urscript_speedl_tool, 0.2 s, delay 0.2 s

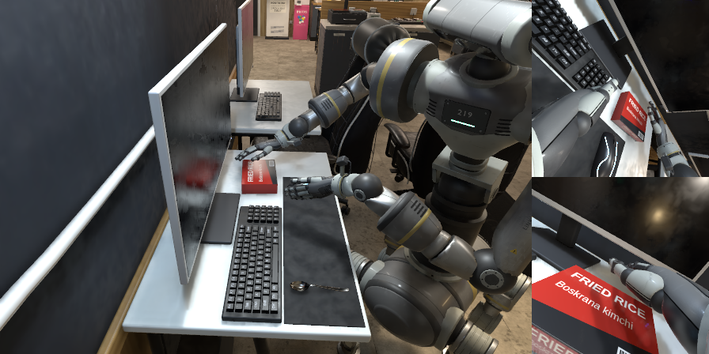R -20 603 1048, -31 90 -31, -94 -34 -5, 29, tips 58 73 73, 28 110 91, 5 119 96, -18 112 91, -39 94 80. L 130 500 844, -23 -2 97, 78 -60 17, 25, tips 47 -87 63, 22 -121 81, 3 -128 86, -15 -122 82, -33 -101 75. Camera 1380, 1 52 85, 100 -1 0

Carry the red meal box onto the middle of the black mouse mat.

speedl(in_tool([-0.113, -0.014, -0.093, 0.16, 0.61, 0.15]), a=5) # right
rq_move(162) # right
set_thumb([0.000, 0.000, 0.000]) # right
set_index([0.000, 0.000, 0.000]) # right
set_middle([0.000, 0.000, 0.000]) # right
set_ring([0.000, 0.000, 0.000]) # right
set_little([0.000, 0.000, 0.000]) # right
speedl(in_tool([-0.009, -0.091, 0.080, -0.02, 0.12, 0.03]), a=5) # left
rq_move(176) # left
set_thumb([0.000, 0.000, 0.000]) # left
set_index([0.000, 0.000, 0.000]) # left
set_middle([0.000, 0.000, 0.000]) # left
set_ring([0.000, 0.000, 0.000]) # left
set_little([0.000, 0.000, 0.000]) # left
